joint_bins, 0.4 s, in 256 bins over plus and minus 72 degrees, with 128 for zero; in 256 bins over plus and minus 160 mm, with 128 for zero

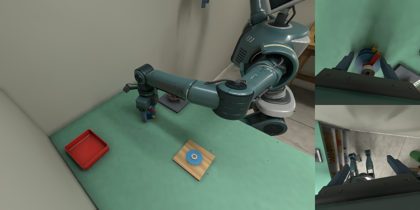R joints 157 33 -121 87 -38 105 -134, 373 -185 336, 0 0 -100, 0 -100 0, 110. L joints 116 68 -122 90 -81 83 17, 463 435 15, 0 0 -100, -2 -100 0, 76. Torso joints 251. Base. Camera 231 841 521, 30 -65 -70, -92 -39 -3

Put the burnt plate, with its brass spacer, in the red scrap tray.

128 128 128 128 128 128 128 255 135 128 133 126 130 140 128 177 128 128 128 128
